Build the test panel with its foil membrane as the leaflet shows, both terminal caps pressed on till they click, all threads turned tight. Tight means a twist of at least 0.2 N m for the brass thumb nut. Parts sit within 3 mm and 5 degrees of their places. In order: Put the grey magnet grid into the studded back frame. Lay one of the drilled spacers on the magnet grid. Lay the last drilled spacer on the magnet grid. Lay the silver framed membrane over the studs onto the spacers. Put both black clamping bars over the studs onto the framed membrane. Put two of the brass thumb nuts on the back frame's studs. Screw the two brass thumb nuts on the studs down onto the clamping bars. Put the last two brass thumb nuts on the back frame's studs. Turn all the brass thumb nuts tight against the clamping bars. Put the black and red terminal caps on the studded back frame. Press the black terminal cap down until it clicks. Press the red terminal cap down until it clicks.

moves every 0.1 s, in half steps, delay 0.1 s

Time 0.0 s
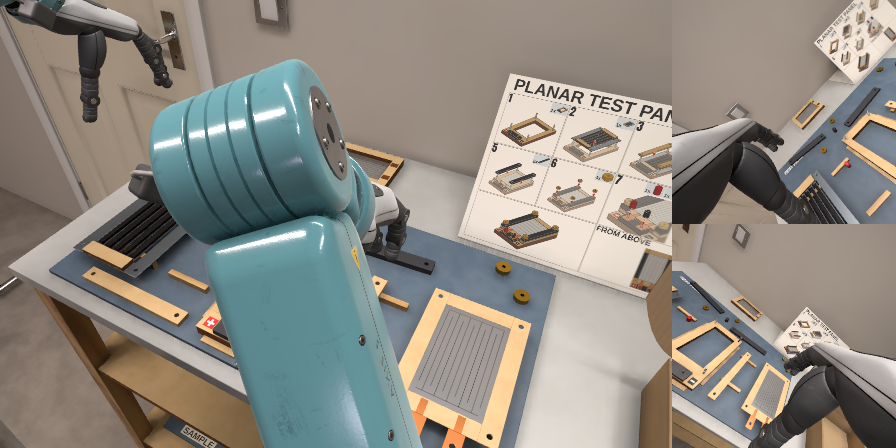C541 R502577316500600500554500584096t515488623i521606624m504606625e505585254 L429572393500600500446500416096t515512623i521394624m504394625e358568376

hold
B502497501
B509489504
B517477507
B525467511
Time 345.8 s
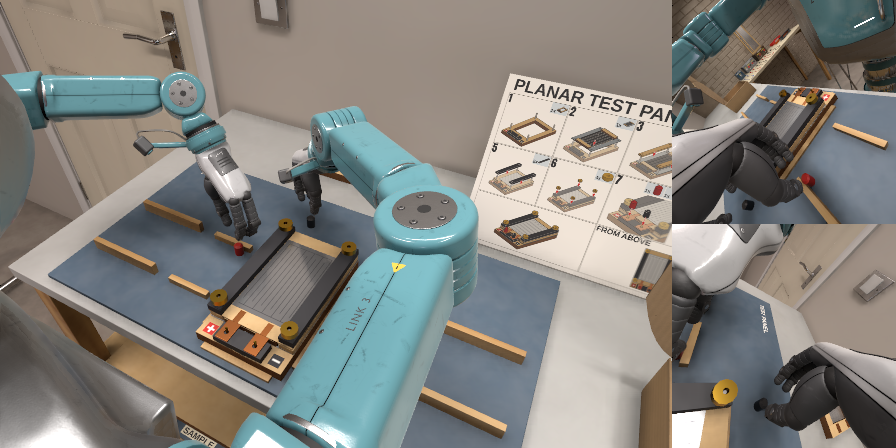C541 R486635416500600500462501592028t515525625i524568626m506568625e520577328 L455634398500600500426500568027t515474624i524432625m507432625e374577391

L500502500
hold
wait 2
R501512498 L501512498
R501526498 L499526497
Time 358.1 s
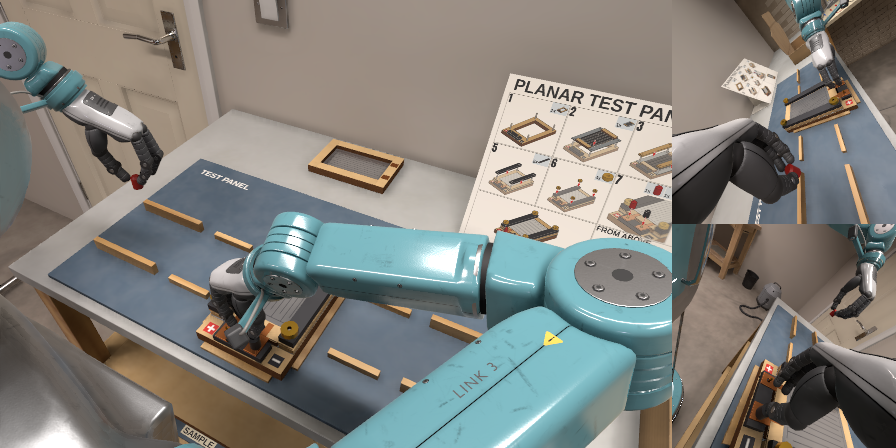C541 R467634347501600500426501568020t515529624i524564626m506564625e549568301 L417610401500600500400500495012t516464622i524437624m505438624e329568372

R504516500
R502510501
R502506501
hold
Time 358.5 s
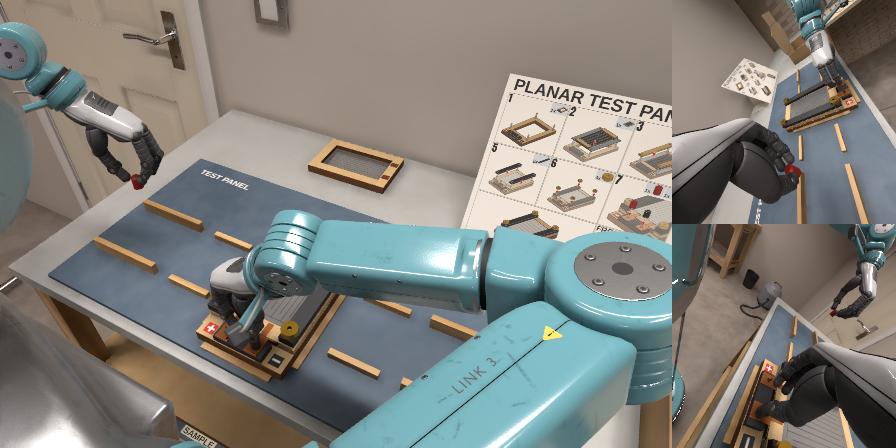C541 R468633347501600499426502568020t515530625i524564626m506564625e549567301 L417610401500600500400500495012t516464622i524437624m505438624e329568372

Rt500502500
hold
hold
R501500498t500499499i500502500m500502500
R503494497
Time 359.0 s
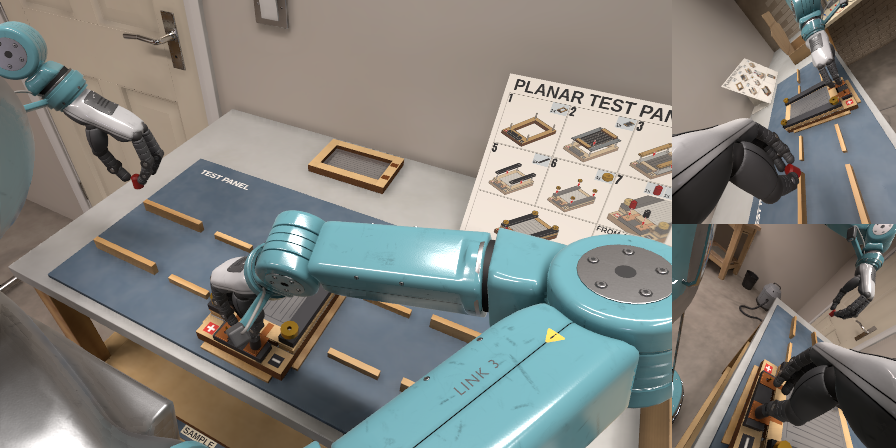C541 R468633347501600500426501568019t515530625i524564626m506564625e549567301 L417610401500600500400500495012t516464622i524437624m505438624e329568372

R508490492t500498499
R513492486t500498500
R514500484
R512510488 L500500500
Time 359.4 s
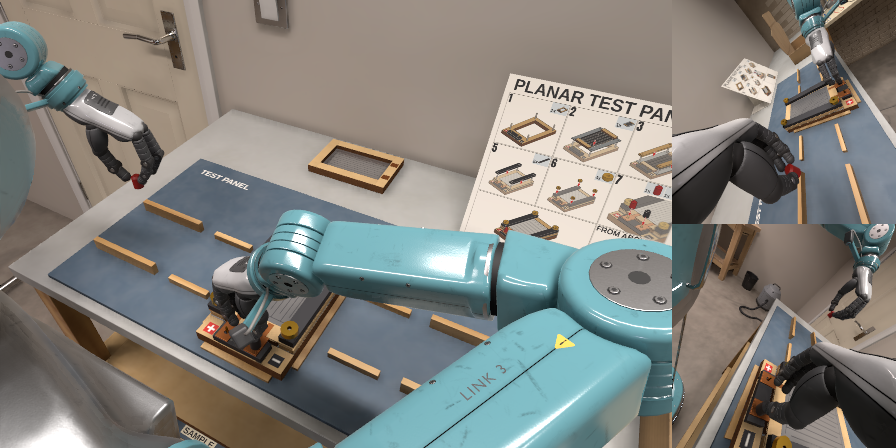C541 R470632345500600500426500568023t515528624i524566626m506566625e551566297 L417610401500600500400500495012t516464622i524437624m505438624e329568372

R507518494
R503522497
R501522498
R500520500
